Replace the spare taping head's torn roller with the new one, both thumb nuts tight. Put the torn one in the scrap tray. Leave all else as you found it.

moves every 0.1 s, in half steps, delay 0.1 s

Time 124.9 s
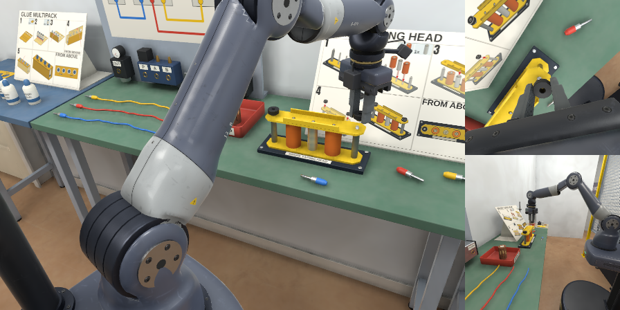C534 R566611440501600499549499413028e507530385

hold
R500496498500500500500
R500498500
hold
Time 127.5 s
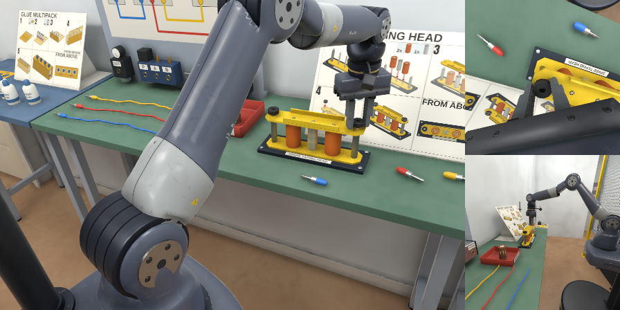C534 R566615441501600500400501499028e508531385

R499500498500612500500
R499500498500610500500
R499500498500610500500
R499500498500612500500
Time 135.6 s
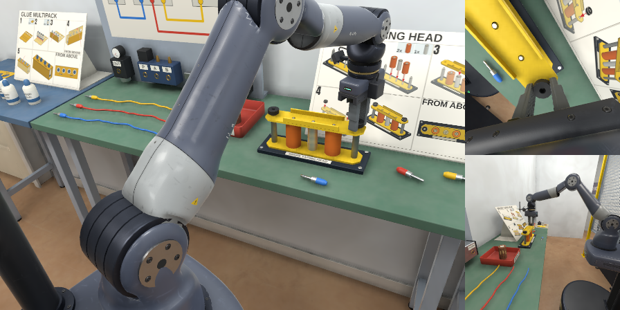C534 R566616441501600500580499560027e508531386

R499496498500612500500
R499496498500612500500
R499496498500610500500
R499496498500602500510
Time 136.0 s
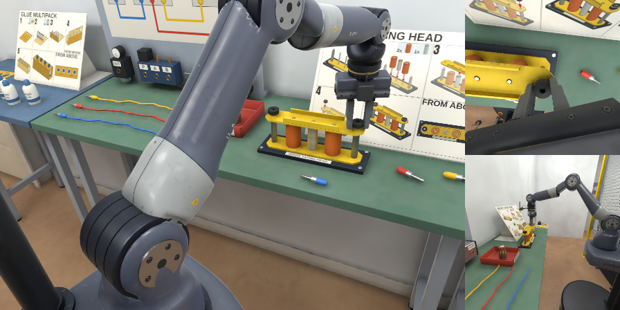C534 R566616441501600500598499480027e508531386

R499496498500564500509
hold
hold
R500500498500492500500
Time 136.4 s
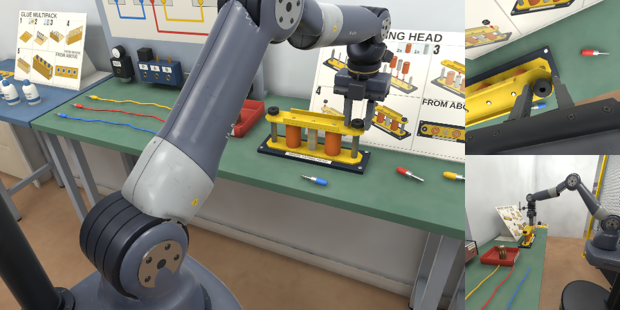C534 R566616441501600500583499445036e508531385

R499500498500454500500
R499498498500412500500
R499498498500392500500
R500498498500390500500
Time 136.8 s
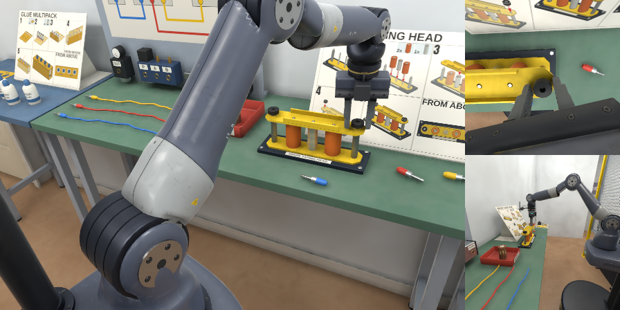C534 R566616441501600500599499486036e508531386

R499498498502390500500
R499498498502388500500
R499498498500388500500
R500498500500390500500
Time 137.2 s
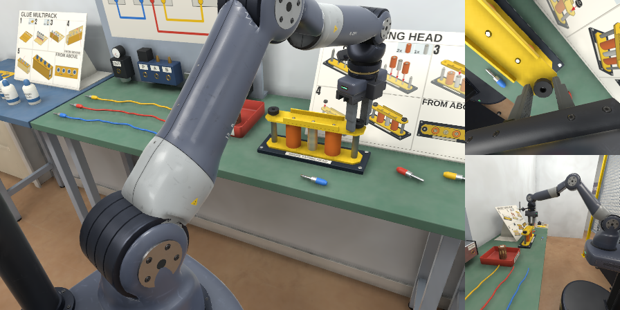C534 R566616441501600500576499564036e508531385

R500498500500390500500
R499498498500390500500
R499500498500390500500
R499498498500390500500
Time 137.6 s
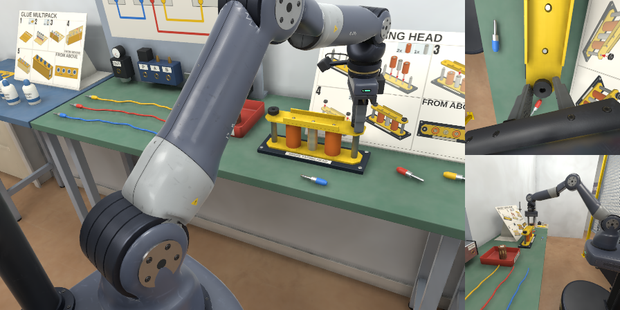C534 R566616441501600500504500600036e508531386

R499498498500388500500
R499498498500388500500
R500498498500390500500
R500498498500388500500
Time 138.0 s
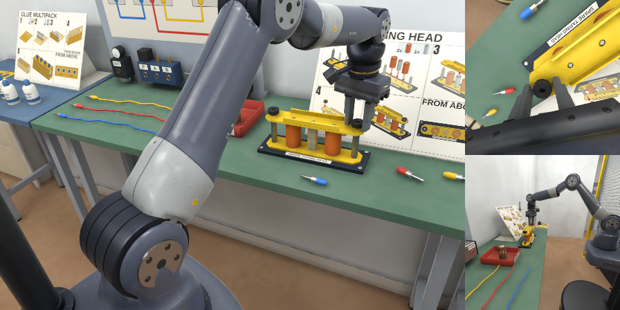C534 R566616441501600500428501570036e508531386

R499498498500390500500
R499498498500388500500
R499498498500388500500
R499498498500390500500
